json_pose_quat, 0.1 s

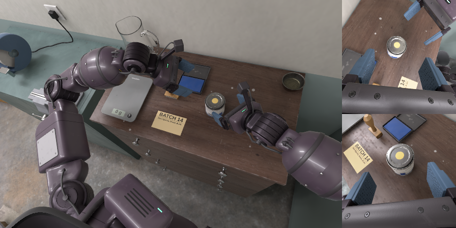R 653 -127 1075, 46 68 -57, 82 -57 -1, 94. L 673 16 1158, 20 -74 -64, -97 -25 -1, 82. Camera 334 -170 1713, 34 31 -89, 36 -92 -18
{"right": {"position": [0.653, -0.127, 1.075], "rotation": [0.219, -0.785, -0.411, -0.408], "gripper": 0.094}, "left": {"position": [0.673, 0.016, 1.158], "rotation": [0.255, 0.717, -0.555, 0.337], "gripper": 0.082}}

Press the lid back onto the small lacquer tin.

{"done": true}
